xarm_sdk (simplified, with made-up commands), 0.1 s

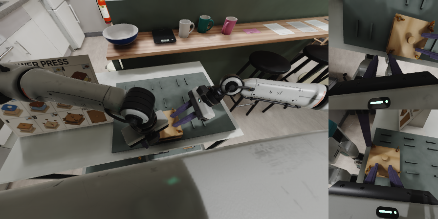R 355 -102 75, 0 66 -75, 100 0 0, 38. L 274 16 78, 0 0 -100, 35 -94 0, 38. Base. Head -10 57. Camera 137 -13 526, 53 -10 -84, -18 -98 0
right.set_servo_cartesian([355.2, -102.3, 74.8, 179.8, -41.5, 90.4])
right.set_gripper_position(250)
left.set_servo_cartesian([274.3, 15.6, 78.2, 179.9, 0.2, 20.8])
left.set_gripper_position(250)
base.move(0.0, 0.0, 0.0)
head.move(-10.5, 57.4)

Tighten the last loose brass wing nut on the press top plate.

right.set_servo_cartesian([353.8, -104.0, 62.9, 180.1, -40.2, 90.4])
right.set_gripper_position(251)
left.set_servo_cartesian([289.6, 30.7, 77.2, 180.3, 0.4, 20.8])
left.set_gripper_position(248)
head.move(-10.4, 57.3)
